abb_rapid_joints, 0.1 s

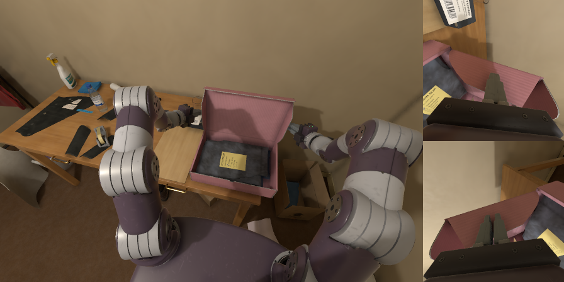R joints 16 36 27 89 -60 -50 -61, 635 -202 290, 80 46 -38, -35 -15 -92, 10. L joints 21 32 33 86 -63 -50 -60, 625 240 289, 82 -42 -39, 36 -14 92, 0. Torso joints 764. Base. Head 14 52. Camera 17 19 873, 60 15 -78, 25 -97 0
T_ROB_R: MoveAbsJ [16.3,36.2,26.6,88.9,-59.7,-50.4,-61.1], vmax, fine, tool0;
T_ROB_R: g_MoveTo 9.7;
T_ROB_L: MoveAbsJ [20.8,32.3,32.7,85.8,-62.6,-50.3,-59.7], vmax, fine, tool0;
T_ROB_L: g_MoveTo 0.0;
Set_torso [763.7];
Set_base [0.0,0.0,0.0];
Set_head [14.4,51.5];

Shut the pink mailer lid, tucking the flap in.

T_ROB_R: MoveAbsJ [16.0,36.7,22.1,88.8,-65.2,-46.2,-45.5], vmax, fine, tool0;
T_ROB_R: g_MoveTo 49.7;
T_ROB_L: MoveAbsJ [20.4,33.0,28.2,86.2,-67.1,-46.4,-45.1], vmax, fine, tool0;
T_ROB_L: g_MoveTo 40.0;
Set_base [-0.1,-0.2,0.0];
